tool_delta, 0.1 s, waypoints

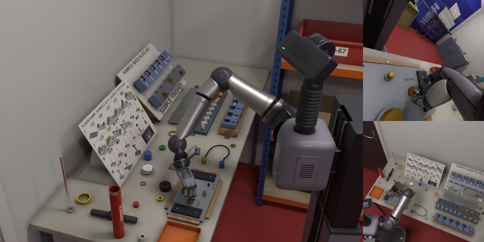R 35 1080 1200, 0 100 0, 37 0 -93, 17, tips 13 19 104, 13 60 106, 5 36 61, -8 34 55. Base. Camera 1126, 0 53 85, 100 0 0

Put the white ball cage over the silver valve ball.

R487506460500500501512t500490500i500510500m500500500r500500500 B501501500
